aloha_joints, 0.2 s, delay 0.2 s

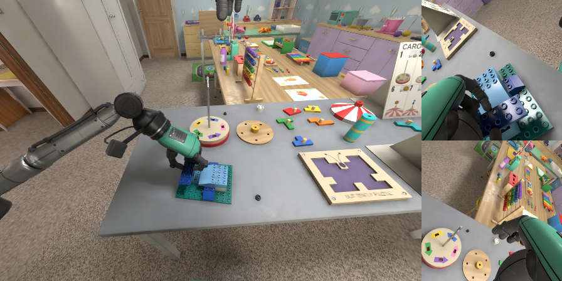R joints 137 15 -75 78 -99 102 -119, 544 15 394, 0 0 -100, 100 0 0, 96, tips 15 -12 123, 21 106 124, 4 106 125, -13 107 122, -28 104 102. L joints 68 53 -50 116 96 -77 -39, 447 98 57, 0 0 -100, 5 100 0, 16, tips 18 -25 107, 18 -67 108, 6 -45 63, -10 -43 56, -22 -41 51. Torso joints 130. Base. Head 5 28. Camera 214 8 405, 71 8 -70, 8 -100 -2
[1.190, 0.918, -0.870, 2.032, 1.683, -1.350, -0.675, 0.16, 0.018, -0.025, 0.107, 0.018, -0.067, 0.108, 0.006, -0.045, 0.063, -0.010, -0.043, 0.056, -0.022, -0.041, 0.051, 2.398, 0.256, -1.301, 1.353, -1.725, 1.785, -2.075, 1.00, 0.015, -0.012, 0.123, 0.021, 0.106, 0.124, 0.004, 0.106, 0.125, -0.013, 0.107, 0.122, -0.028, 0.104, 0.102, 0.130, 0.000, 0.000, 0.000, 0.086, 0.490]

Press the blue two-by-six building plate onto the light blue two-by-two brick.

[1.191, 0.909, -0.884, 2.027, 1.656, -1.351, -0.674, 0.00, 0.018, -0.034, 0.103, 0.019, -0.057, 0.104, 0.006, -0.045, 0.063, -0.010, -0.043, 0.056, -0.021, -0.041, 0.051, 2.398, 0.256, -1.301, 1.353, -1.725, 1.785, -2.075, 1.00, 0.015, -0.012, 0.123, 0.021, 0.106, 0.124, 0.004, 0.106, 0.125, -0.013, 0.107, 0.122, -0.028, 0.104, 0.102, 0.130, 0.000, 0.000, 0.000, 0.086, 0.490]
